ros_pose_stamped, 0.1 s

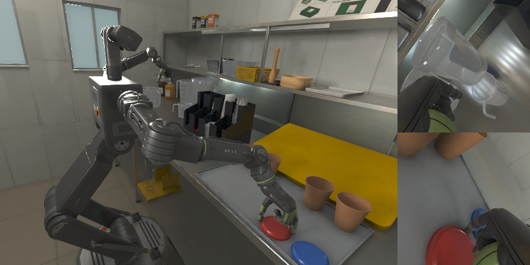R 302 -725 25, -16 -8 -98, 45 -89 0, 56, tips 14 -1 124, 15 96 125, 6 43 74, -10 40 66, -22 39 60. L 486 451 297, 3 17 -99, -100 9 -1, 69, tips 15 12 123, 15 -101 125, 6 -43 74, -9 -41 66, -21 -39 59. Base. Camera -211 -995 512, 54 76 -36, 83 -56 6
right_pose: {position: {x: 0.3017, y: -0.7246, z: 0.0254}, orientation: {x: 0.969, y: 0.232, z: -0.086, w: 0.022}}
right_gripper: {position: 0.0555}
right_thumb: {thumb_x: 0.0141, thumb_y: -0.0010, thumb_z: 0.1241}
right_index: {index_x: 0.0146, index_y: 0.0956, index_z: 0.1248}
right_middle: {middle_x: 0.0062, middle_y: 0.0434, middle_z: 0.0741}
right_ring: {ring_x: -0.0096, ring_y: 0.0403, ring_z: 0.0659}
right_little: {little_x: -0.0216, little_y: 0.0388, little_z: 0.0596}
left_pose: {position: {x: 0.4861, y: 0.4507, z: 0.2975}, orientation: {x: -0.672, y: 0.736, z: 0.054, w: 0.067}}
left_gripper: {position: 0.0689}
left_thumb: {thumb_x: 0.0152, thumb_y: 0.0118, thumb_z: 0.1231}
left_index: {index_x: 0.0151, index_y: -0.1008, index_z: 0.1252}
left_middle: {middle_x: 0.0060, middle_y: -0.0434, middle_z: 0.0739}
left_ring: {ring_x: -0.0094, ring_y: -0.0406, ring_z: 0.0657}
left_little: {little_x: -0.0213, little_y: -0.0389, little_z: 0.0592}
base: {forward: 0.0000, left: 0.0000, turn_left: 0.000}

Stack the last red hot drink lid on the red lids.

right_pose: {position: {x: 0.3016, y: -0.7259, z: 0.0247}, orientation: {x: 0.969, y: 0.232, z: -0.086, w: 0.022}}
right_thumb: {thumb_x: 0.0158, thumb_y: -0.0011, thumb_z: 0.1246}
right_index: {index_x: 0.0155, index_y: 0.0943, index_z: 0.1258}
right_middle: {middle_x: 0.0062, middle_y: 0.0434, middle_z: 0.0742}
right_ring: {ring_x: -0.0096, ring_y: 0.0402, ring_z: 0.0660}
right_little: {little_x: -0.0214, little_y: 0.0388, little_z: 0.0597}
left_pose: {position: {x: 0.4864, y: 0.4495, z: 0.2977}, orientation: {x: -0.672, y: 0.736, z: 0.054, w: 0.067}}
left_gripper: {position: 0.0691}
left_thumb: {thumb_x: 0.0151, thumb_y: 0.0120, thumb_z: 0.1235}
left_index: {index_x: 0.0150, index_y: -0.1050, index_z: 0.1235}
left_middle: {middle_x: 0.0060, middle_y: -0.0437, middle_z: 0.0737}
left_ring: {ring_x: -0.0095, ring_y: -0.0398, ring_z: 0.0652}
left_little: {little_x: -0.0207, little_y: -0.0391, little_z: 0.0587}
base: {forward: 0.0000, left: 0.0001, turn_left: 0.000}
